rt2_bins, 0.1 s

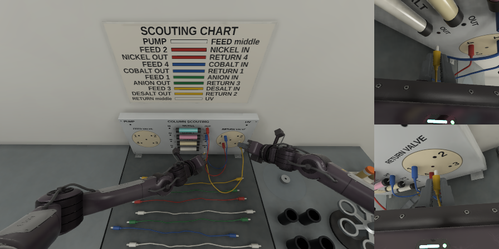R 549 -247 173, 67 41 -62, -1 -83 -56, 12. L 549 -83 76, 67 -57 -47, -1 -64 76, 12. Base. Head 0 48. Camera 134 -2 779, 67 0 -75, 0 -100 0

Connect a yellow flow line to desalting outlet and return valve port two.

0 130 128 128 128 128 128 254 130 128 128 128 130 126 254 128 128 128 128 128
